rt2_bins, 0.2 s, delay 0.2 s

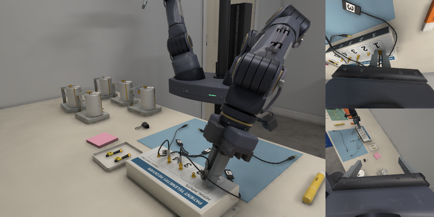R 388 -204 471, 68 43 -59, 71 -58 40, 110. L 717 352 57, 32 -23 -92, 58 82 -1, 10. Camera 1085 553 346, -72 -62 -32, -65 76 -4

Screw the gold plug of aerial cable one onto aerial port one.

0 128 128 128 128 128 128 0 128 128 128 128 128 150 202
